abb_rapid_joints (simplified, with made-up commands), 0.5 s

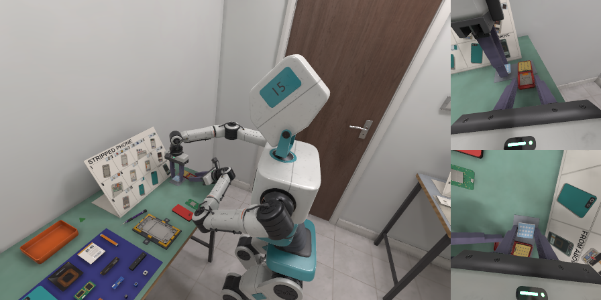R joints 90 12 -98 51 -85 84 -45, 603 -118 25, 0 0 -100, 99 -12 0, 47. L joints 54 -7 -88 87 -5 -83 -99, 520 -168 21, 84 -19 -50, -22 -98 0, 47. Torso joints 276. Base. Camera 89 710 807, 24 -82 -51, -94 -33 9
T_ROB_R: MoveAbsJ [89.5,12.1,-97.6,50.6,-85.4,83.8,-45.1], v10, fine, tool0;
T_ROB_R: g_MoveTo 47.5;
T_ROB_L: MoveAbsJ [53.7,-7.3,-87.7,86.7,-5.4,-82.7,-99.2], v10, fine, tool0;
T_ROB_L: g_MoveTo 47.3;
Set_torso [275.7];
Set_base [0.0,0.0,0.0];

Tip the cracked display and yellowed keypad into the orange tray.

T_ROB_R: MoveAbsJ [90.8,12.3,-97.2,51.0,-84.9,85.1,-45.0], v20, fine, tool0;
T_ROB_R: g_MoveTo 41.8;
T_ROB_L: MoveAbsJ [54.6,-7.4,-86.8,87.9,-4.5,-83.9,-100.1], v10, fine, tool0;
T_ROB_L: g_MoveTo 42.5;
